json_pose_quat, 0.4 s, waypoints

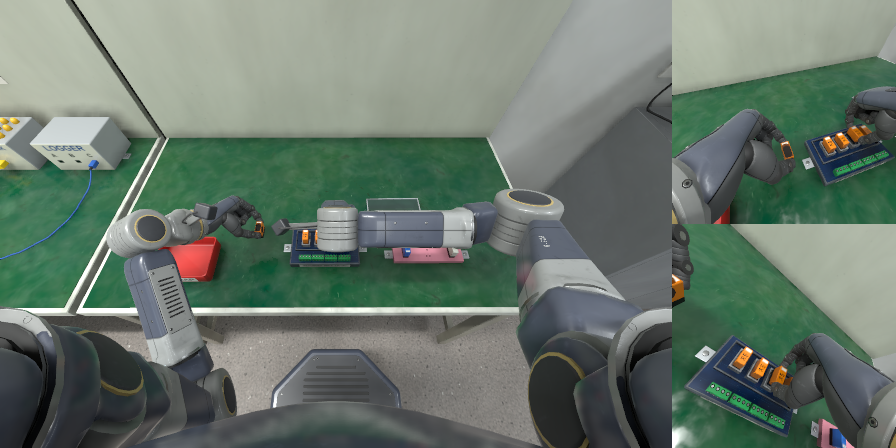R 437 12 69, 1 -1 -100, 100 1 1, 12, tips 17 29 124, 16 66 125, 6 45 63, -10 43 56, -22 42 51. L 424 185 112, 0 -54 -84, -100 0 0, 11, tips 14 -30 124, 15 -67 125, 7 -45 62, -10 -43 56, -22 -42 51. Base. Head 0 57. Camera 103 0 633, 54 0 -84, 0 -100 0
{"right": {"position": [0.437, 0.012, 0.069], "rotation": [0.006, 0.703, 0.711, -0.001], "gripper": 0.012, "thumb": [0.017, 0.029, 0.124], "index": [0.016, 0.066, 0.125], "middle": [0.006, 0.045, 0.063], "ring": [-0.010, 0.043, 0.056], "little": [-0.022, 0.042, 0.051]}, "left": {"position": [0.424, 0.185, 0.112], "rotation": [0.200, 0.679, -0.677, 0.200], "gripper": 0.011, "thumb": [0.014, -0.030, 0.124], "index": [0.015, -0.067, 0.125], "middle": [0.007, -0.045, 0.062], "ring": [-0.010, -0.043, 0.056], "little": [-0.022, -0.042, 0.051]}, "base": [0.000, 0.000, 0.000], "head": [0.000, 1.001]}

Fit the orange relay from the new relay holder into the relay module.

{"right": {"position": [0.437, 0.012, 0.057], "rotation": [0.010, 0.704, 0.710, 0.000], "gripper": 0.000, "thumb": [0.021, 0.062, 0.110], "index": [0.021, 0.033, 0.111], "ring": [-0.011, 0.043, 0.056], "little": [-0.021, 0.041, 0.052]}, "left": {"gripper": 0.000, "thumb": [0.019, -0.069, 0.105], "index": [0.023, -0.026, 0.105], "ring": [-0.011, -0.043, 0.056]}, "head": [0.002, 1.000]}
